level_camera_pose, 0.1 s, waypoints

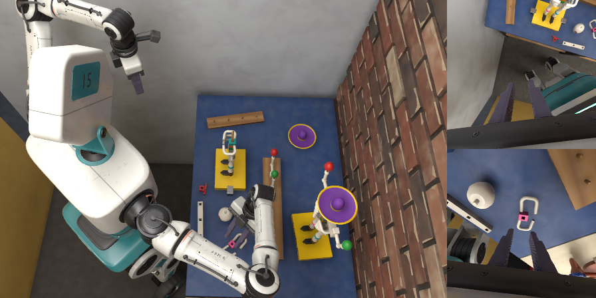R 48 1389 334, -33 89 -31, 69 0 -73, 35. L -254 1018 717, 0 100 -1, 39 0 -92, 30. Base. Camera 1474, 1 90 44, 100 -1 0
R512847334467589469569500427035 L437754429500600499539500408030 B500500500

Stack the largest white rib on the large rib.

R512854333467589469568500426035 L437754429500600500539500408030
